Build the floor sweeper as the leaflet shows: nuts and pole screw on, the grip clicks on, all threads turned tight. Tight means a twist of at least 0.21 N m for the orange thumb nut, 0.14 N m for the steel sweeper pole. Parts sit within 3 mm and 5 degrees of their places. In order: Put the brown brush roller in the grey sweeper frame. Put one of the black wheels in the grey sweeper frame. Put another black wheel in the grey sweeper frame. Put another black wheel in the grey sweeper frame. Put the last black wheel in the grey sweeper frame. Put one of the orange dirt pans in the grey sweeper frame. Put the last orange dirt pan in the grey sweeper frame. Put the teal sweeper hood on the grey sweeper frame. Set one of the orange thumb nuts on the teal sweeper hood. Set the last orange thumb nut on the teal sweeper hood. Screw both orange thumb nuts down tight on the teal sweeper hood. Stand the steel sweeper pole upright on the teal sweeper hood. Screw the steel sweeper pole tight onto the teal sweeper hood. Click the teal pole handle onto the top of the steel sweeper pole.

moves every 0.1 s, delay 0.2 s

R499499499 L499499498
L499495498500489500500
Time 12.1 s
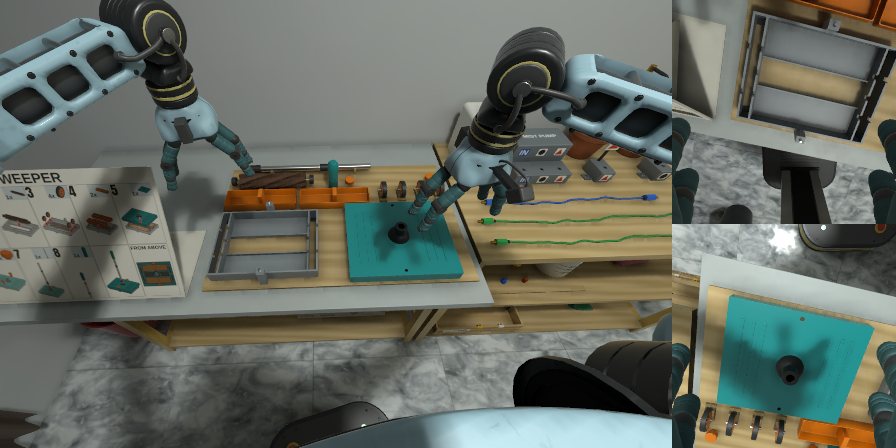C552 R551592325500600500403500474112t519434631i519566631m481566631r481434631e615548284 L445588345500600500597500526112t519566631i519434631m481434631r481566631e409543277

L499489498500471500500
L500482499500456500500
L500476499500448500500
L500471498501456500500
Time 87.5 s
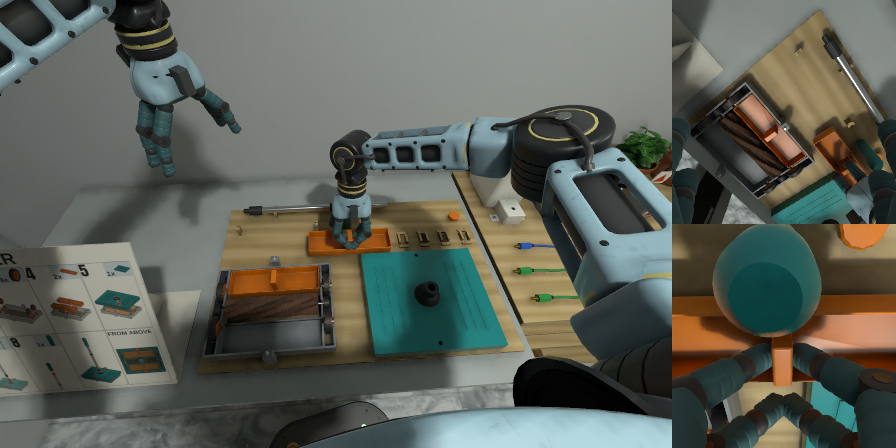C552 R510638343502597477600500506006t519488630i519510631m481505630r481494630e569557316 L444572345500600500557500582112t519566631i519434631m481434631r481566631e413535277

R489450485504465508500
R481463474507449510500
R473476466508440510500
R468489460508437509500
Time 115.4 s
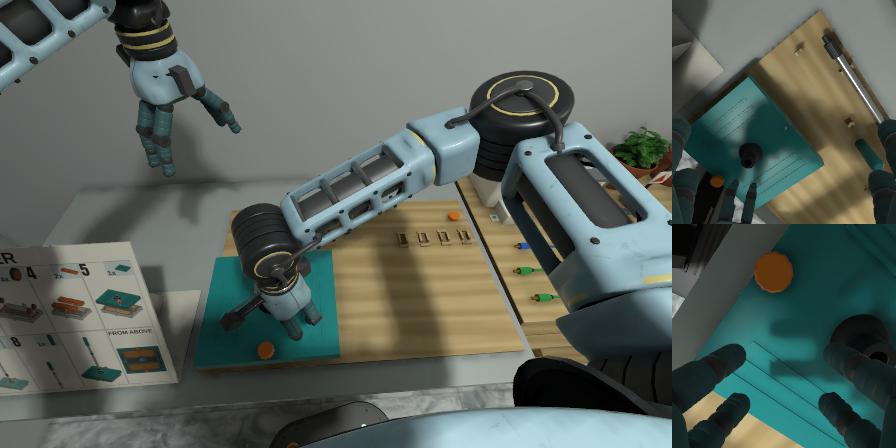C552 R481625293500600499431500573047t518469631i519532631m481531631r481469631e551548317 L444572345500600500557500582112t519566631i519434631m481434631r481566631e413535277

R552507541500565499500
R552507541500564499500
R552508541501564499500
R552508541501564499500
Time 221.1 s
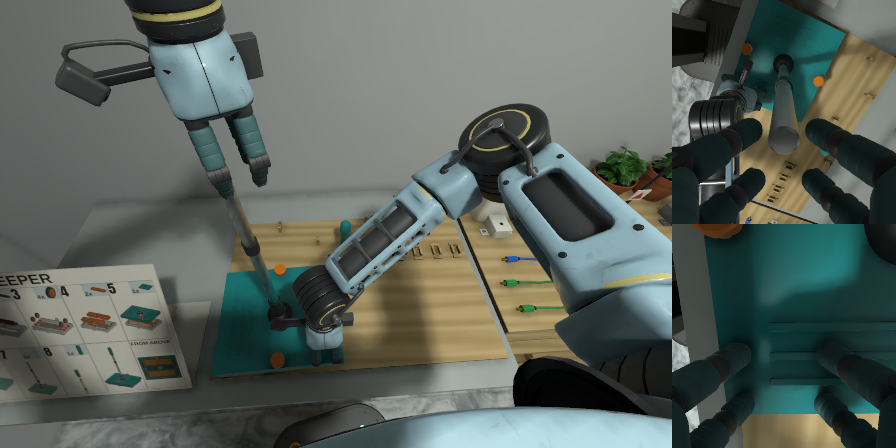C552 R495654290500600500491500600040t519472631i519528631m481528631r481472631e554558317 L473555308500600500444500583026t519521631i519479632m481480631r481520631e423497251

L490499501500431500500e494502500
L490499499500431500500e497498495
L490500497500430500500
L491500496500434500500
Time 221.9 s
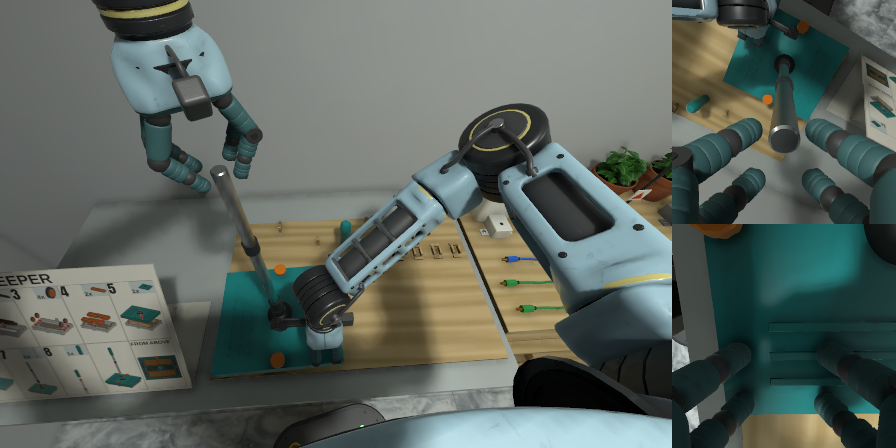C552 R495654290500600500491500600040t519472631i519528631m481528631r481472631e554558317 L467555309500600500418500443026t519521631i519479632m481480631r481520631e423494247

hold
hold
Lt500495500i500506500m500505500r500495500
Rr500495500 L501499499500502500500
L501499499500504500500t500495500i500506500m500505500r500495500
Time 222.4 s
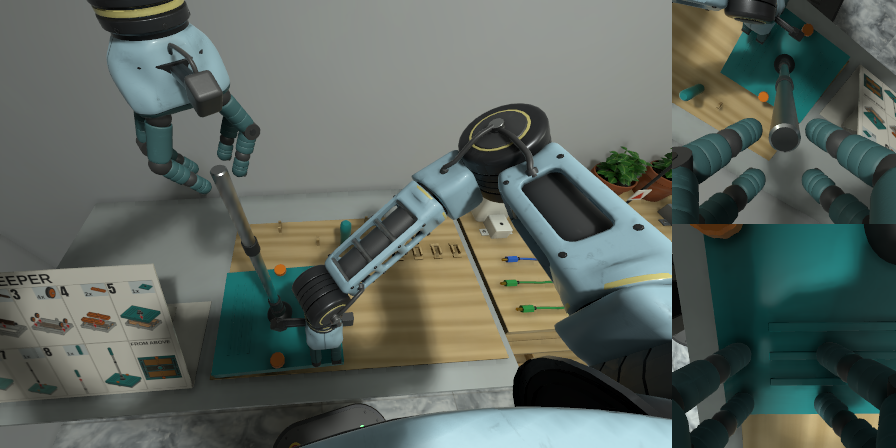C552 R495654290500600500491500600040t519472631i519528631m481528631r481472631e554558317 L467555309500600500422500437026t519521631i519479632m481480631r481520631e423494246

L502499500500506500500t500495500i500506500m500505500r500495500
Rr500495501 L503500500501514500500t500496499i500507498m500506498r500494498
L505500501501526500500t500488495i500520491m500518492r500482492
L507500501500543500500t500480489i500530482m500528484r500472484
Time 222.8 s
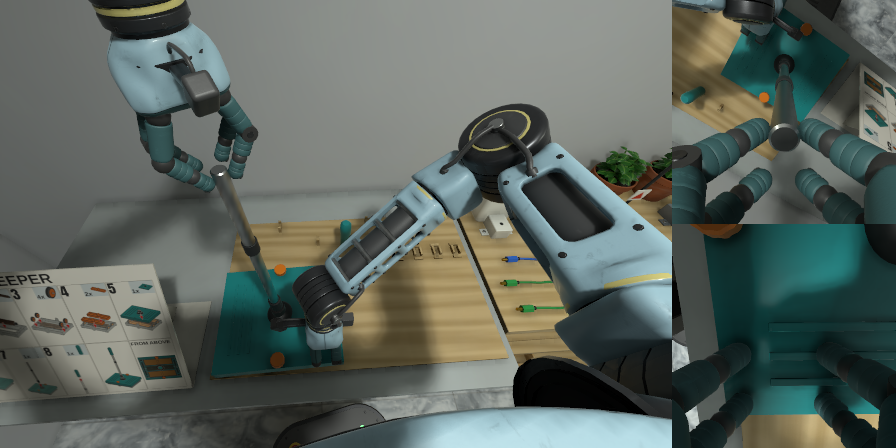C552 R495654290500600500491500600040t519472631i519528631m481528631r481471631e554558317 L467554309500600500420500440016t519516631i519484632m481485631r481515631e423494247

L509500501500557500500t500478488i500533480m500527483r500473483
Rr500497501 L511500500500566500500t500477489i500534480m500524485r500476485
L512499498500570500500m500523485r500477485
L511499495500571500500e493514515
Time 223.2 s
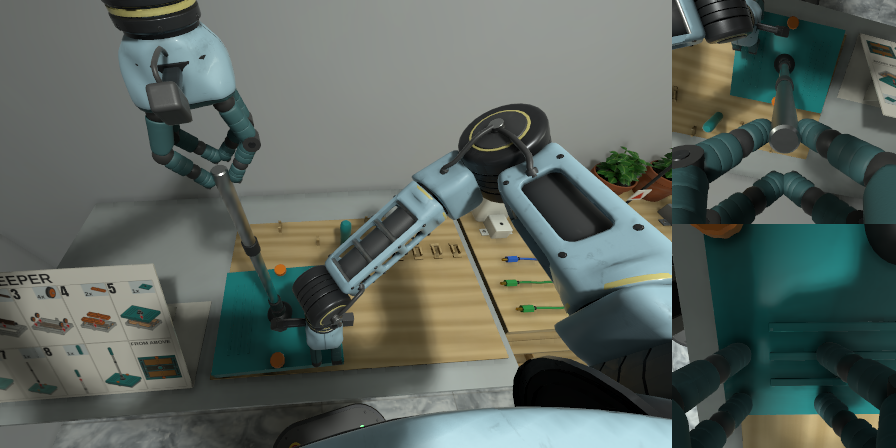C552 R496654290500600500491500600040t519472631i519528631m481528631r481470631e554558317 L469555310500600500402500480011t519514630i519486631m481495627r481505627e421497250

Rr500498501 L510499493500571500500
L508500491500571500500
L507500490500571500500
Rr500498501 L505500489500571500500
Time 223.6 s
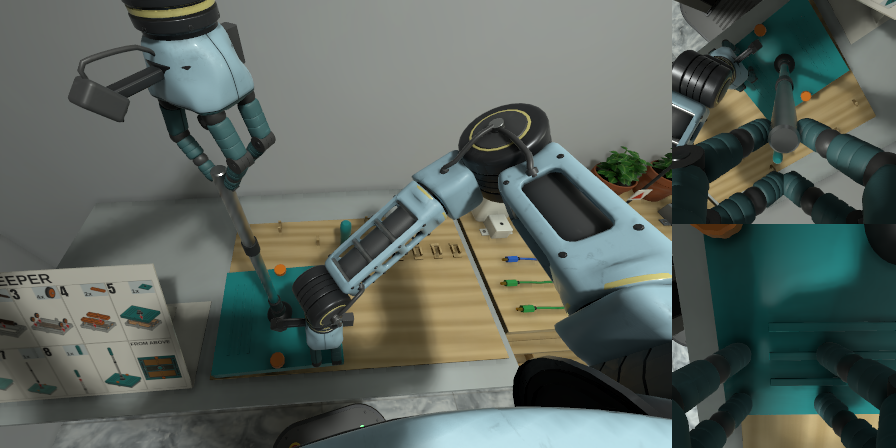C552 R495654290500600500491500600040t519472631i519528631m481528631r481470631e554558317 L473555309500600500420500560011t519514630i519486631m481495627r481505627e418502256

Rr500499501 L502500488500571500500e489514509
L500500488501571500500e488514508
L498500488501571500500e488514507
L495499489500571500500e487516507
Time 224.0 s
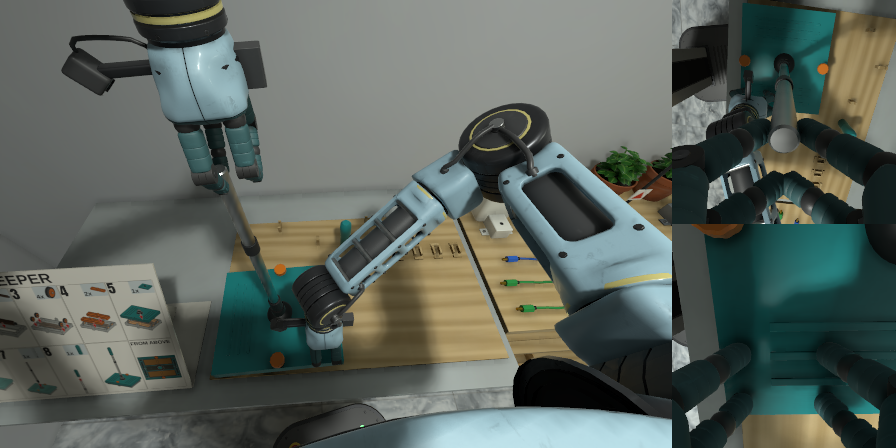C552 R495654290500600500491500600040t519472631i519528631m481528631r481471631e554558317 L474555306500600500492500600011t519514630i519486631m481495627r481505627e414507260

L493500491500572501500e488517507
Rr500499501 L492500493500572500500
L491500494500571500500
L489499496500571500500
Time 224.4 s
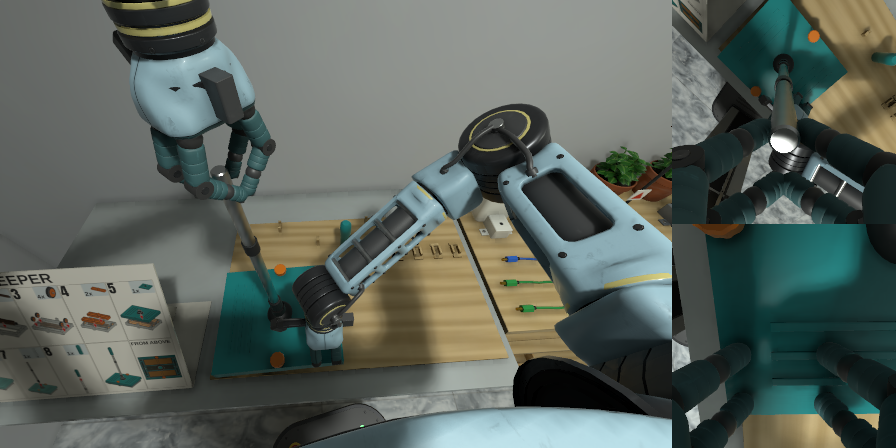C552 R495654290500600500491500600040t519472631i519528631m481528631r481471631e554558317 L473555303500600500562500579011t519514630i519486631m481495627r481505627e409512262

L489500499500571500500e491518507
L490500502500571500500e493515505
L490500503500571500500e494508501
L491500505501572500500e497503500
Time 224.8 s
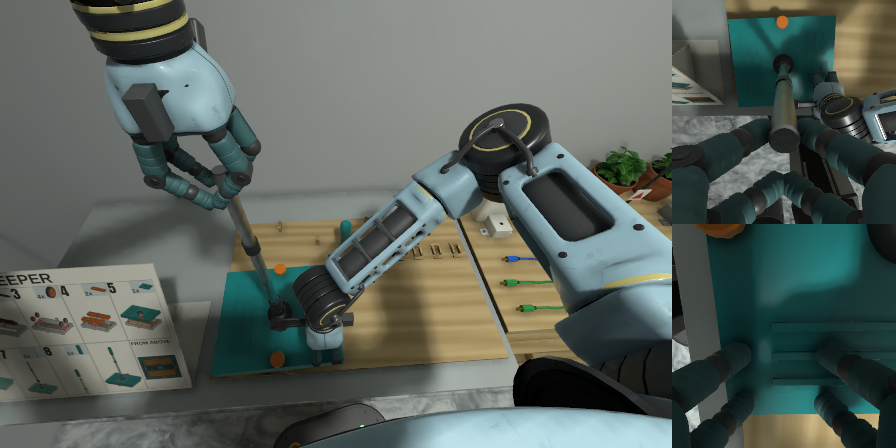C552 R496654290500600500491500600040t519472631i519528631m481528631r481472631e554558317 L469555301500600500600500494011t519514630i519486631m481495627r481505627e405519265

L493500507500572500500e498501499
L495499509500572500500e501501501
L497499510500571500500e503501503
L500500510501571500500e504501504
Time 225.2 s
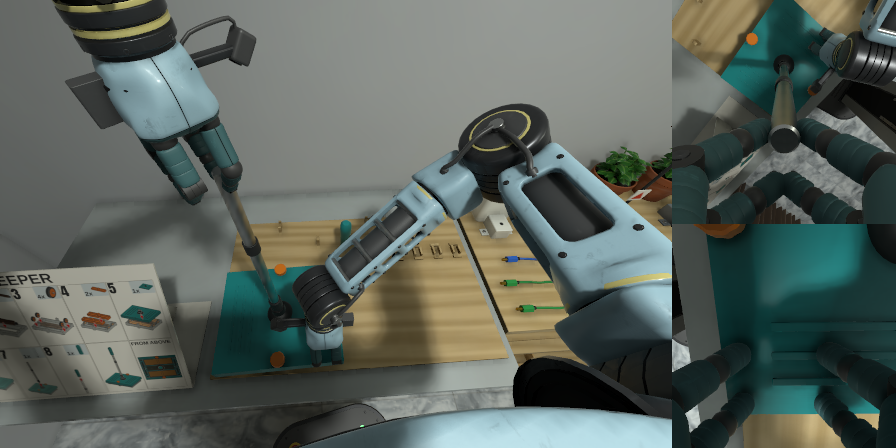C552 R496654290500600500491500600040t519472631i519528631m481528631r481472631e554558317 L466555303500600500561500421011t519514630i519486631m481495627r481505627e404521265

L502500510501571500500e505500505
L504499510501572500500t499478489i501534479e507503508
L506499509500568500500e508507511
L505499505500548500500
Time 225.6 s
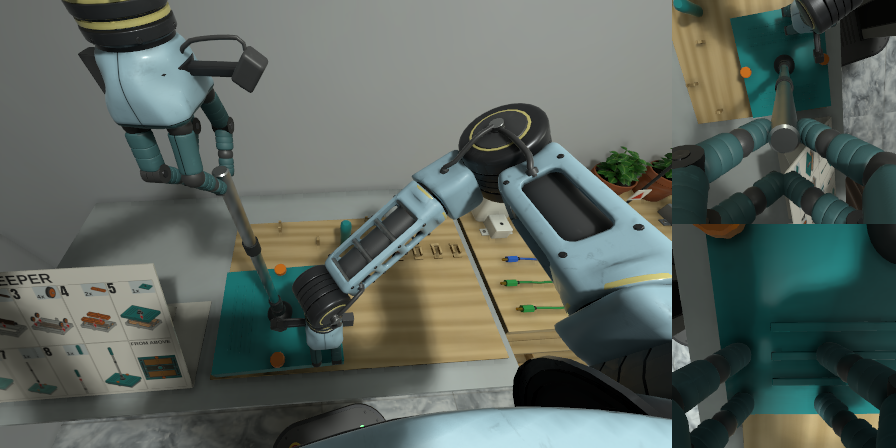C552 R496654290500600500491500600040t519472631i519528631m481528631r481472631e554558317 L465555307500600500481500402011t519514630i519486631m481495627r481505627e405522265

L503499502500525500500
hold
hold
hold
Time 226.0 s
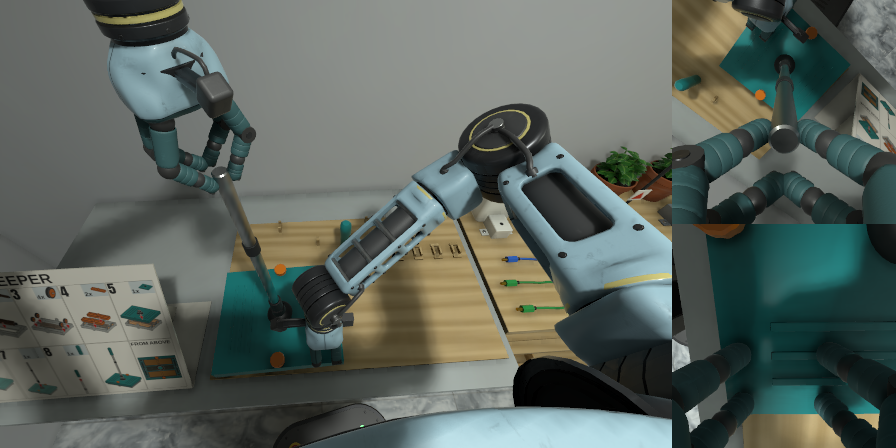C552 R496654290500600500491500600040t519472631i519528631m481528631r481472631e554558317 L466555309500600500428500431011t519514630i519486631m481495627r481505627e406524268

hold
Rr500499500 L501499499500498500500t500489495i501519491m500512493r500488493
L500499498500493500500t500499500i500499500m500501500r500501500
L498499495500473500500t500502500i500498500m500498500r500502500
L497499492500452500500t500504500i500496500m500496500r500504500
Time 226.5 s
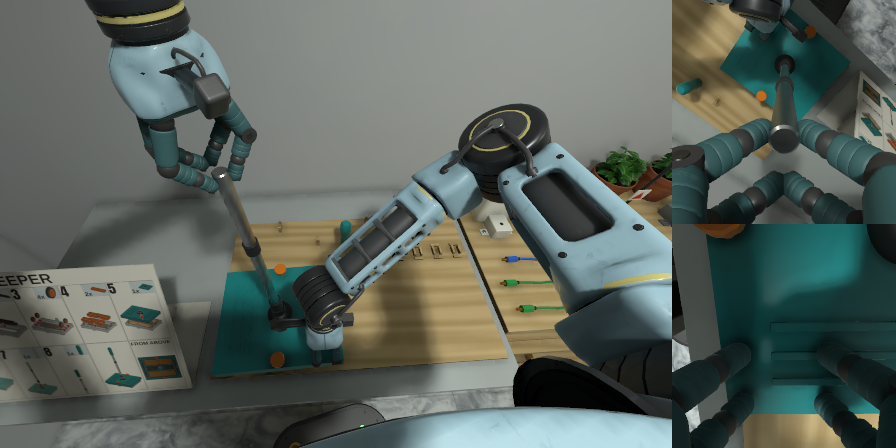C552 R496654290500600500491500600040t519472631i519528631m481528631r481472631e554558317 L467555309500600500427500432011t519514630i519486631m481495627r481505627e406524268

L497500490500436500500t500506500i500495500m500492501r500508501e496487488
L498500489500430500500t500506500m500490502r500510502e496485486
L500500488500428500500t500503501m500490503r500509503e498484486
L502499487500428500500r500507502e500484487
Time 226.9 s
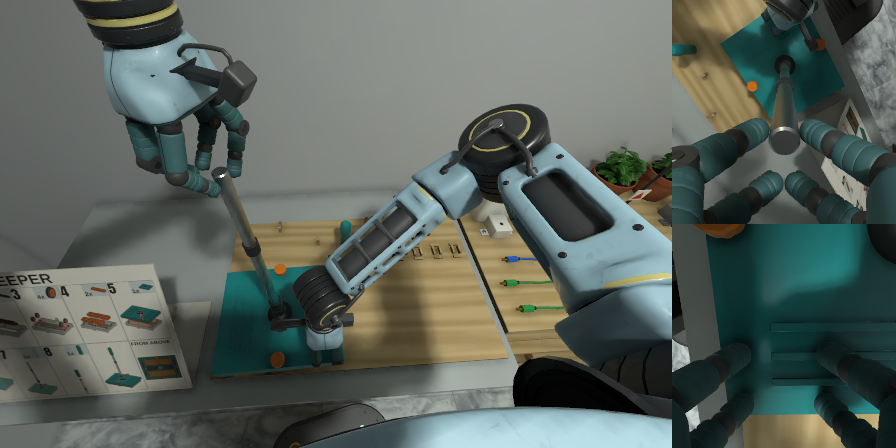C552 R496654290500600500491500600040t519472631i519528631m481528631r481472631e554558317 L466555308500600500455500411018t518517631i519483631m481492628r481508628e405521266

L504499488500428500500t500499500m500495501e502483487
Rm500500501 L506499490500428500500m500497501r500503501e504483488
Rr500500501 L508500492500428500500e507482489
L510500493500428499500e510482490
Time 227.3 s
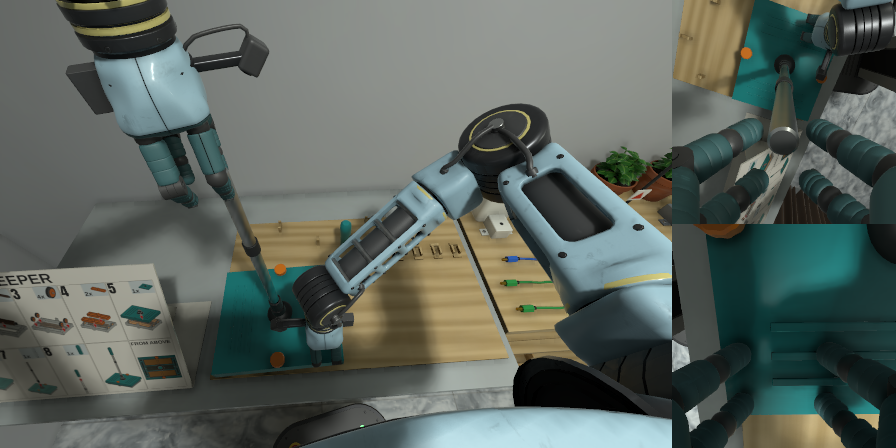C552 R496654290500600500491500600040t519472631i519528631m481528631r481472631e554558317 L466555304500600500548501412026t518521632i519479631m481482631r481519630e405516261

L512500496500428499500e512481490
L512499498500427500500e515481491
L512499500500427500500e517481491
L511499502500428500500e518482491
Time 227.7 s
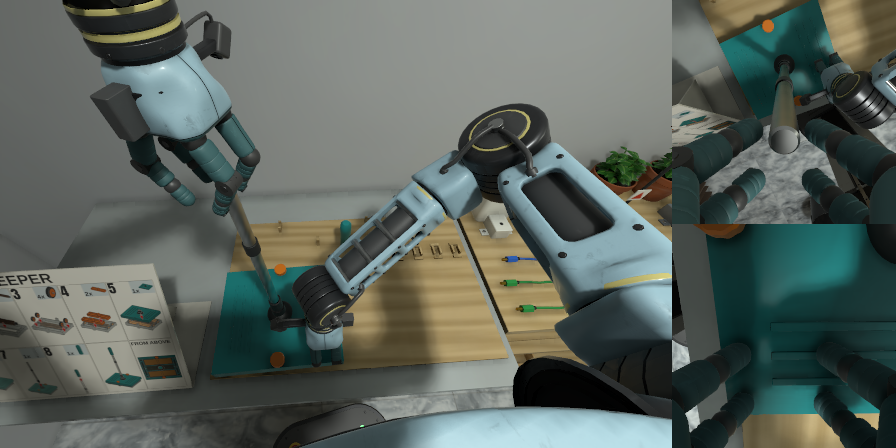C552 R496654290500600500491499600040t519472631i519528631m481528631r481472631e554558317 L469555301500600500598500479025t518520631i519479631m481480631r481520631e407509257

L510500505500428500500e520482491
L509500507500428500500e521483492
L507499509501428500500e522484492
L505499510501428500500e522485491
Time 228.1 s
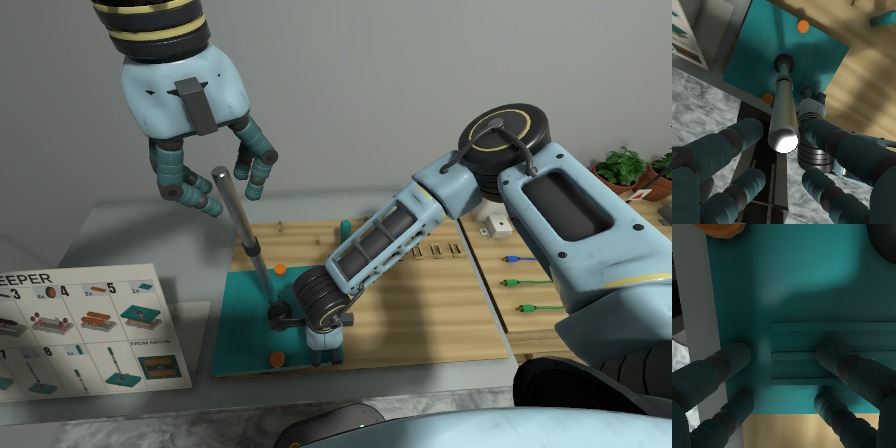C552 R495654290500600500491499600040t519472631i519528631m481528631r481472631e554558317 L473555302500600500579500561025t518520631i519479631m481480631r481520631e414502254

Rm500500499 L502499510501428500500e519488494
L500500510500428500500e514493498
L497500510500428500500e508498502
L495500509500428500500e502502504
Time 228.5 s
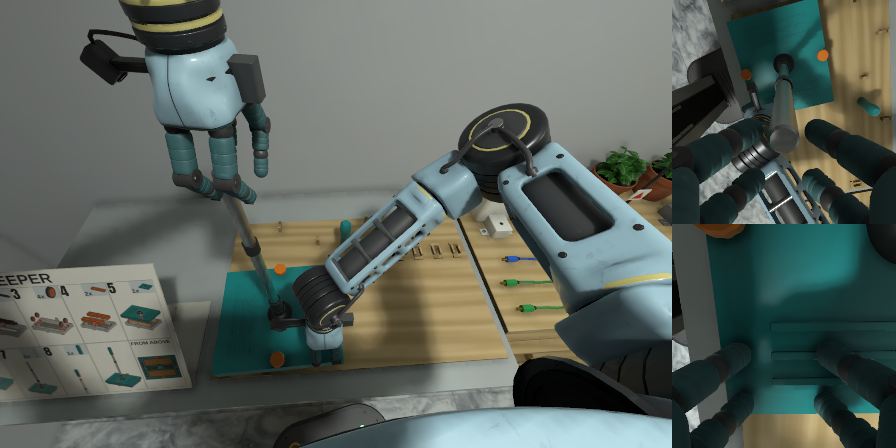C552 R495654290500600500491500600040t519472631i519528631m481528631r481472631e554558317 L474555306500600500505500600025t518520631i519479631m481480631r481520631e421497251

L493499507500428500500e497504505
L492499505500432500500e498502502
L494500503500452500500
L497500501500474500500
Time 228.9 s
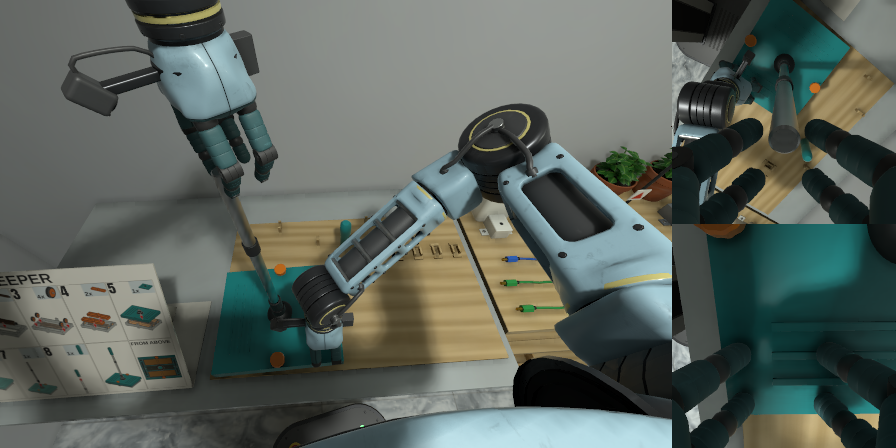C552 R495654290500600500491500600040t519472631i519528631m481528631r481472631e554558317 L473555309500600500428500569025t518520631i519479631m481480631r481520631e423497251

hold
hold
hold
hold
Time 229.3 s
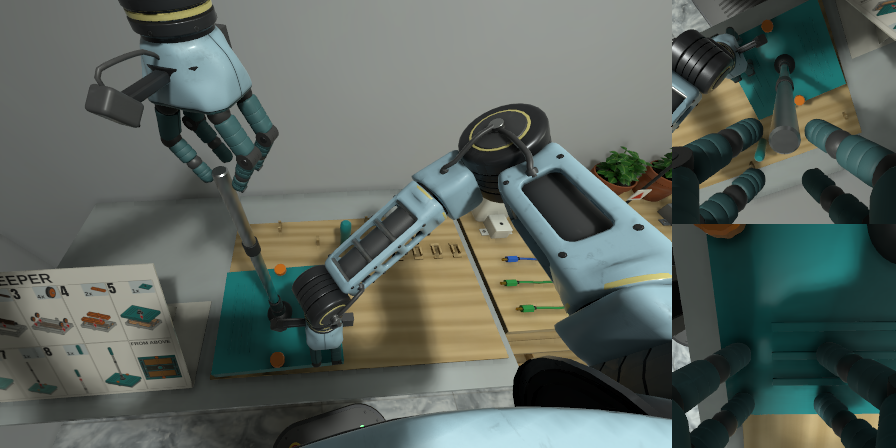C552 R495654290500600500491500600040t519472631i519528631m481528631r481472631e554558317 L471555310500600500405500532025t518520631i519479631m481480631r481520631e423497251

L501499500500501500500t500495500i500506500m500505500r500495500
hold
L501500500500502500500t500495500i500506500m500505500r500495500
Lt500495500i500506500m500505500r500495500
L501500499501502500500t501500500i500501500m500505500r500495500
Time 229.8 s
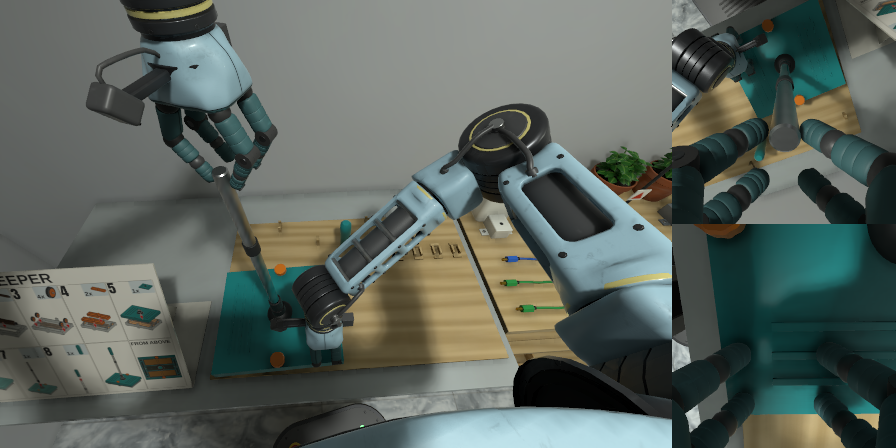C552 R495654290500600500491500600040t519472631i519528631m481528631r481472631e554558317 L471555310500600500406500533017t518517631i519483632m481483631r481517631e423497251

L501500499501503500500t500501500m500505500r500495500
Rr500499500 L502500499500510500500i500501499m500505500r500495500
L503500498500518500500m500505500r500495500
L504500497500529500500m500505500r500495500
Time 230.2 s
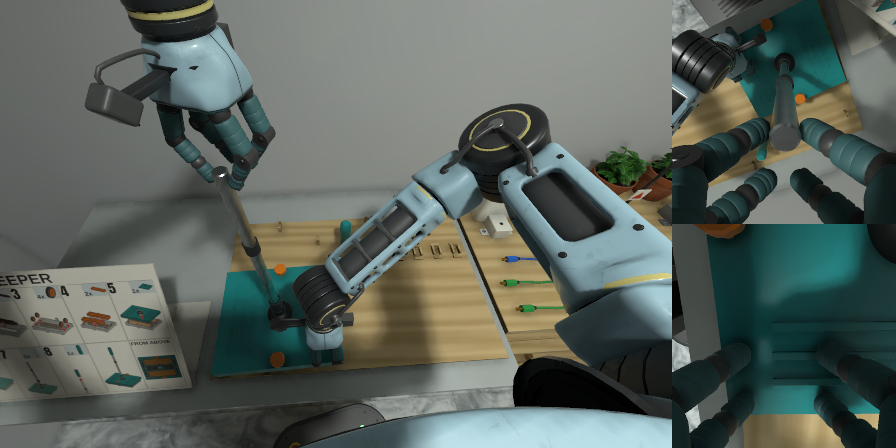C552 R495654290500600500491500600040t519472631i519528631m481528631r481472631e554558317 L472555310500600500407500536016t519517631i519484632m481488631r481511631e422497251

L505500495500537500500m500505500r500495500
L505500494500543500500t500486494i500521491m500518490r500482490
L505500494500545500500t500473486i500538476m500534474r500466474
L504500493500545500500t500466477i500547459m500542457r500457457
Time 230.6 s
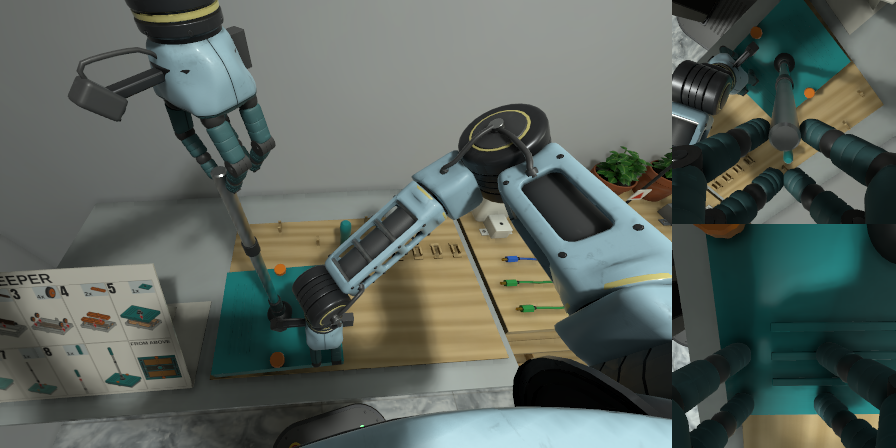C552 R495654290500600500491500600040t519472631i519528631m481528631r481472631e554558317 L473555310500600500425500566016t519517631i519485631m481493632r481507632e421499253

L503499493500545500500t500468479m500541459r500459459e493507506
L502499492500545500500t500468479i500547459m500541459r500459459
L501499492501544500500t500469480
Rr500500501 L500499493501539500500
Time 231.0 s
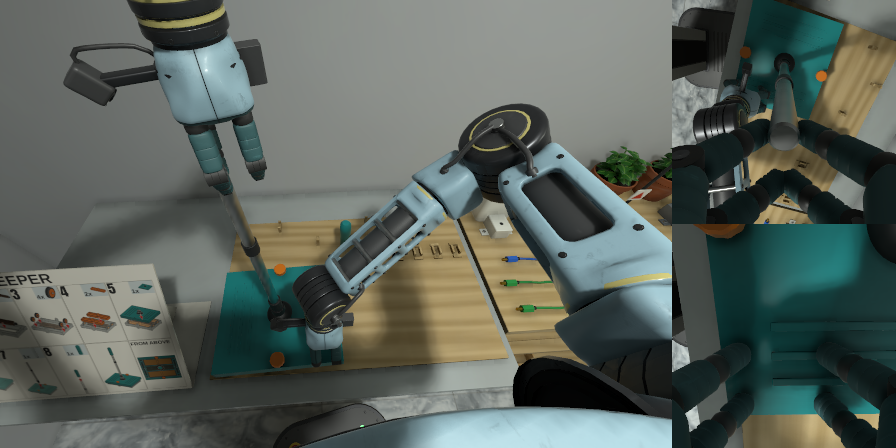C552 R495654290500600500491500600040t519472631i519528631m481528631r481472631e554558317 L474556307500600500470500595010t519513629i519487631m481496630r481505630e418502256

L499499494500533501500
Rt500500501r500499501 L499499495500529501500
L499499495500528500500
L499499495500528500500
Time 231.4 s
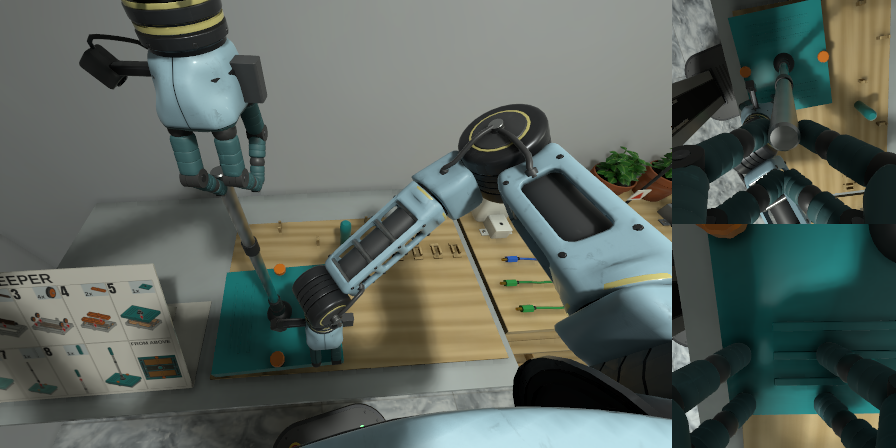C552 R495654290500600500491500600040t519472631i519528631m481528631r481473631e554558317 L474556305500600500515500599010t519513630i519487631m481496630r481505630e415505258

Rr500497501 L498499495501527500500
Rt500499500 L498499495501527500500
L498499496500527500500
L498499496500527500500e496505502
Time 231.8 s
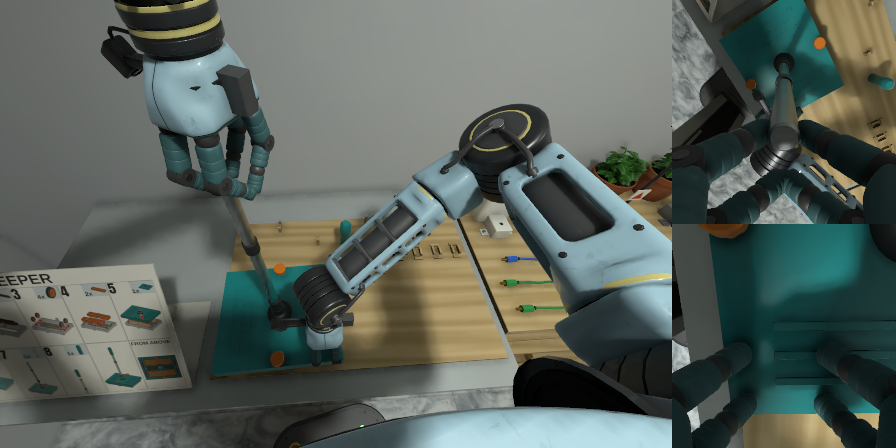C552 R495654290499600500491500600039t519472631i519528631m481528631r481473631e554558317 L474556304500600500543500590010t519513630i519487631m481496630r481505630e413507259

Rr500496501 L497499496500527500500
L497499496501527500500
L497499497501528500500
L497499497500528500500
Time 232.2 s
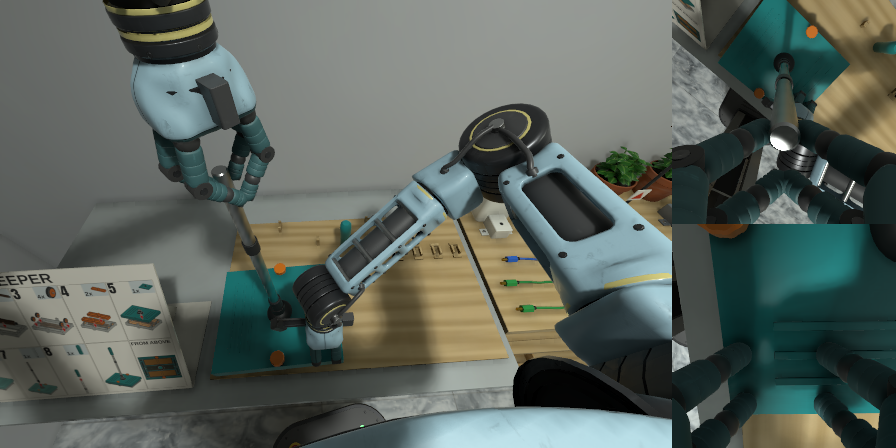C552 R495654290499600500491500600039t519472631i519528631m481528631r481473631e554558317 L473556303500600500572500569010t519513630i519487631m481496630r481505630e411509260

Rt500499499r500495500 L497499497500527500500
L496499498500527500500
R501500499500500500500r500495501 L501500499500497500500
Rr500495501 L503500500
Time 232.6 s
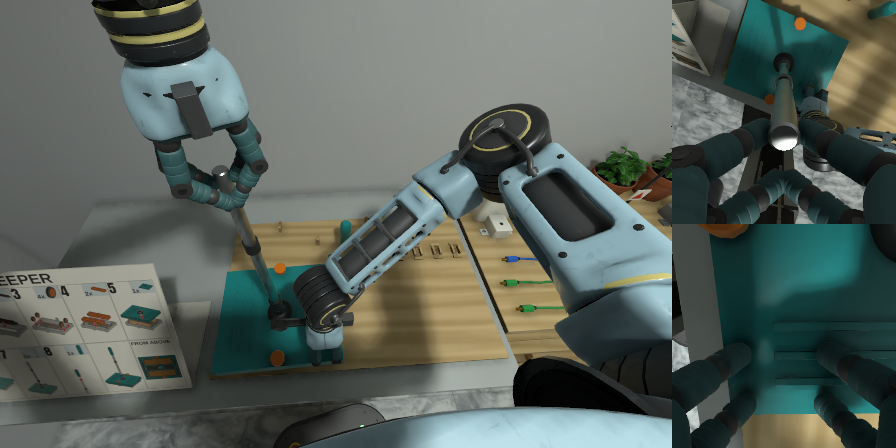C552 R495654290500600500491500600040t519472631i519528631m481528631r481473631e554558317 L472556302500600500589500545010t519513630i519487631m481496630r481505630e409512261

Rt500500501
hold
hold
R500501499 L500500498500507500500
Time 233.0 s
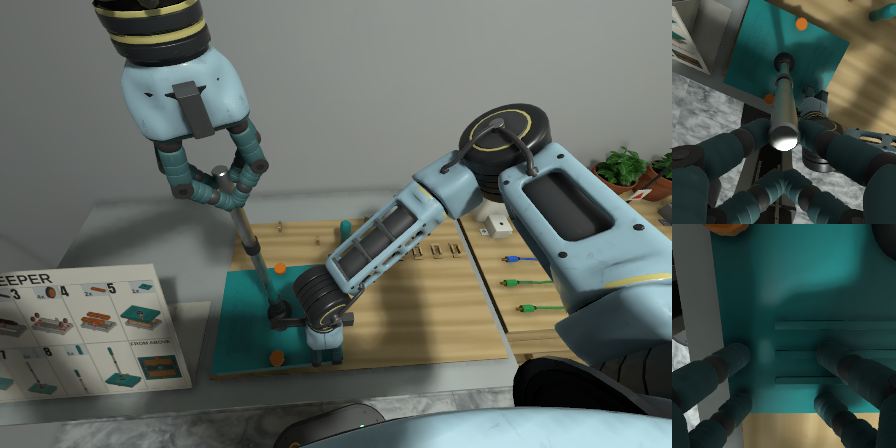C552 R496654290500600500491500600040t519471631i519528631m481528631r481470631e554558317 L472556302500600499588500548010t518513629i519487631m481496630r481505630e409512261

Rr500499501 L499500498500513500500
R500502500t500501500 L498500498500518500500
Rr500500501 L498500498500518500500
L499500499500513500500
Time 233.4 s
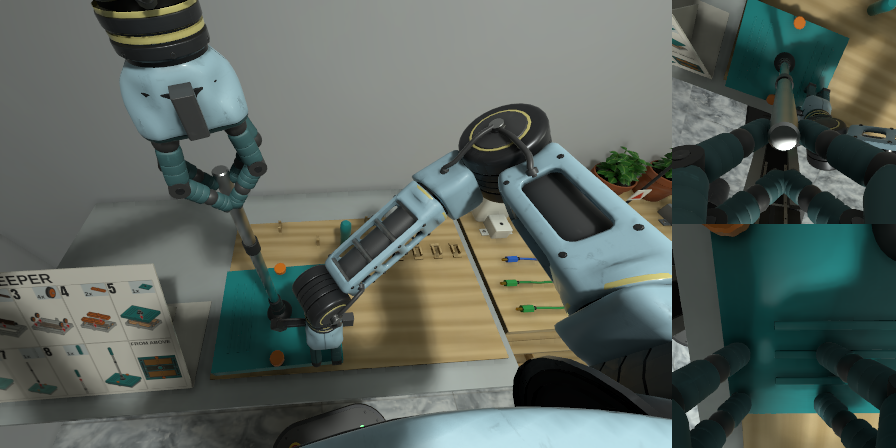C552 R495654290500600500491500600040t519471631i519528631m481528631r481470631e554558317 L472556302500600499592501540010t519513629i519487631m481496630r481505630e408513261

L499500499
Rr500501500
hold
Rr500502500
